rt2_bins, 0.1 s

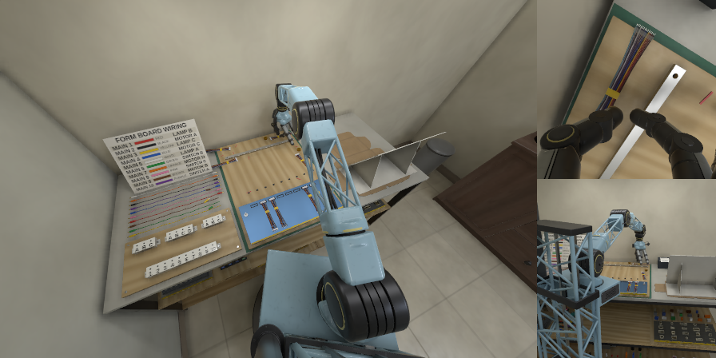R 947 248 61, 1 2 -100, -58 -81 -2, 8, tips 0 -17 176, 30 125 157, 0 14 178, -30 125 157. Base. Head 7 54. Camera 13 213 828, 59 7 -81, 12 -99 0

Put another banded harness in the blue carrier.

0 132 130 126 128 128 105 243 128 128 128 128 128 128 128 128 128 128 128 128 128 128 128 128 128
